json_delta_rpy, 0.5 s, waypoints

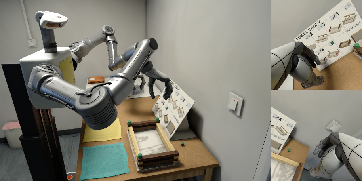R 599 -204 398, -1 0 -100, 100 0 -1, 38, tips 14 24 135, 25 78 136, 6 78 135, -11 79 131. L 521 261 252, 0 -1 -100, -99 -15 0, 32, tips 15 -26 134, 25 -75 136, 6 -74 136, -11 -76 132. Base. Camera 465 -1010 771, 3 92 -39, 100 -4 -2

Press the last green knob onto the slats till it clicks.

{"right": {"position": {"x": 64.0, "y": 34.9, "z": -73.9}, "rotation": {"roll": 0.2, "pitch": -0.4, "yaw": 0.0}, "grip": 0.28, "thumb": {"thumb_x": 0.5, "thumb_y": 7.7, "thumb_z": -1.8}, "index": {"index_x": 0.0, "index_y": -6.9, "index_z": -0.9}, "middle": {"middle_x": 0.0, "middle_y": -4.4, "middle_z": -0.5}, "ring": {"ring_x": 0.0, "ring_y": -3.5, "ring_z": 0.0}}, "left": {"position": {"x": 0.0, "y": 0.1, "z": -0.1}, "thumb": {"thumb_x": -0.3, "thumb_y": 0.2, "thumb_z": 0.2}, "index": {"index_x": -0.2, "index_y": -0.3, "index_z": 0.2}, "middle": {"middle_x": 0.0, "middle_y": 0.1, "middle_z": 0.0}, "ring": {"ring_x": 0.0, "ring_y": 0.7, "ring_z": 0.0}}}
